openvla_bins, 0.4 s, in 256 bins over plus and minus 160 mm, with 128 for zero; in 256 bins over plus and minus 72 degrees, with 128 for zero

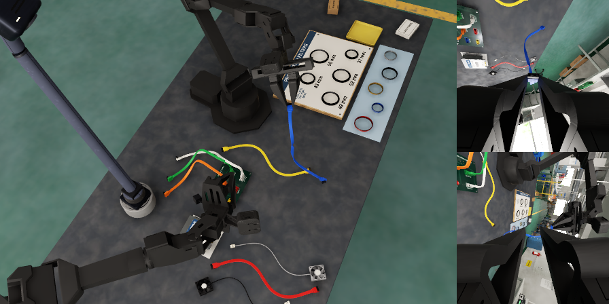R 9 65 1069, 39 -62 69, -13 -77 -62, 19. L 154 -125 1132, 22 92 31, 92 -9 -39, 13. Camera 1234, -7 -53 -85

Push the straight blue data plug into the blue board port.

145 125 87 163 120 160 74 91 183 83 123 93 145 13
